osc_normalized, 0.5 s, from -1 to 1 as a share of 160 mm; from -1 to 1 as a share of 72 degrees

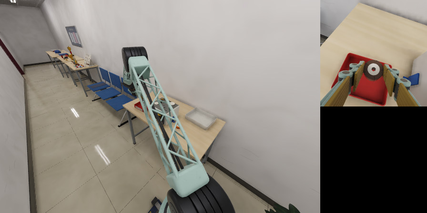R 974 -543 136, 13 -56 -82, -97 -25 2, 52. Camera 42 146 806, 57 -60 -56, -72 -69 0

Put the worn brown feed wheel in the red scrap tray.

[0.155, 0.007, -0.214, 0.001, -0.003, 0.009, 0.52]
